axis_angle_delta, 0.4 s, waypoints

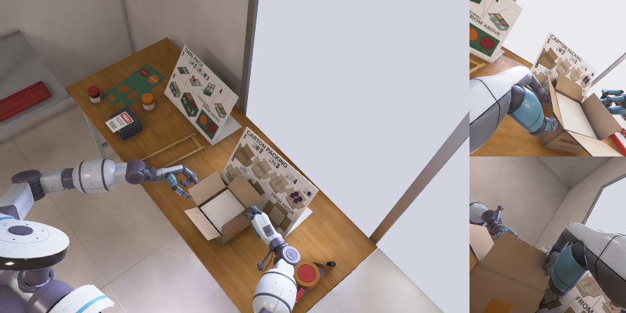R 793 -315 168, 32 72 -62, 26 56 79, 0, tips 30 55 100, 26 56 152, 9 55 93. L 756 -42 129, -5 -93 -38, -100 5 1, 23, tips 21 -28 153, 23 -88 155, 9 -55 93. Base. Camera 93 -669 1828, 45 29 -84, 60 -80 5

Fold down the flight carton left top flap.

right position: 1.3 4.5 -2.2; rotation: -0.92 0.40 -0.02 14.5; thumb: 0.0 0.0 0.0; index: 0.0 0.2 0.1; middle: 0.0 0.0 0.0
left position: -1.3 -5.3 3.0; rotation: 0.74 0.02 0.67 7.9; gripper: 2.3; thumb: 0.0 -0.1 -0.1; index: 0.0 0.0 0.0; middle: 0.0 0.0 0.0
base: 0.0 0.0 0.0
